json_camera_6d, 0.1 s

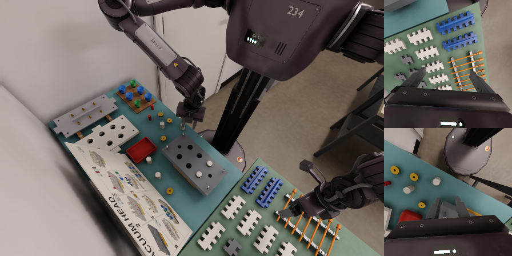R -14 -13 784, -9 55 83, 97 22 -4, 36. L 331 246 547, -10 55 83, 92 -27 29, 110. Base. Camera 740, 9 -55 -83
{"right": {"position": [-0.014, -0.013, 0.784], "rotation": [0.207, -0.804, 0.557, 0.974, 0.224, -0.038], "gripper": 0.036}, "left": {"position": [0.331, 0.246, 0.547], "rotation": [-0.380, -0.791, 0.479, 0.920, -0.269, 0.286], "gripper": 0.110}, "base": [0.000, 0.000, 0.000]}

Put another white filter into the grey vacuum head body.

{"right": {"position": [-0.033, -0.037, 0.810], "rotation": [0.207, -0.806, 0.555, 0.974, 0.225, -0.037], "gripper": 0.036}, "left": {"position": [0.331, 0.245, 0.548], "rotation": [-0.381, -0.790, 0.481, 0.920, -0.269, 0.285], "gripper": 0.110}, "base": [0.000, 0.000, 0.000]}
